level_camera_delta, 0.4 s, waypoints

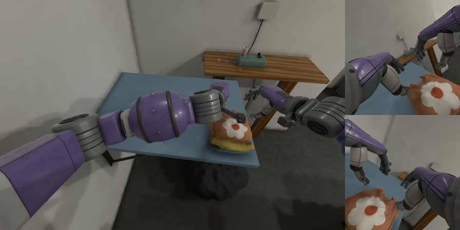R 280 383 386, -21 90 38, -9 -40 91, 52, tips 15 13 124, 21 80 126, 4 81 126, -13 81 122. L 181 382 399, 30 90 32, -32 41 -86, 52, tips 15 -13 124, 21 -80 125, 4 -80 125, -13 -81 121. Base. Head 8 48. Camera 545, 0 74 67, 100 0 0

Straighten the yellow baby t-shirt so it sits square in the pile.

R483521402553499494499t500500500i500500500r500500500 L491520401553501492501t500500500i500499500m500499499r500500500 B500500500
